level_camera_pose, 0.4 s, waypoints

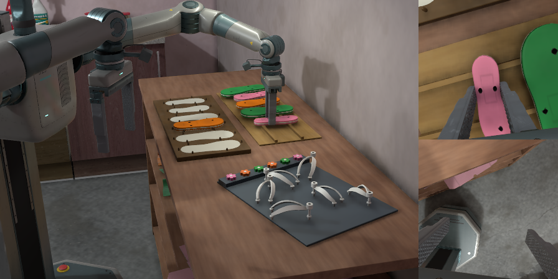R -230 503 1252, 0 100 0, -31 0 -95, 128. L 195 721 1915, 0 100 0, -11 0 99, 40. Base. Camera 753, -1 38 92, 100 3 0
R442626563500600500469500405128 L549680729500600500489500599040 B500500500

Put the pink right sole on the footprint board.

R443626563500600500469500405128 L548675729500600500489500599035
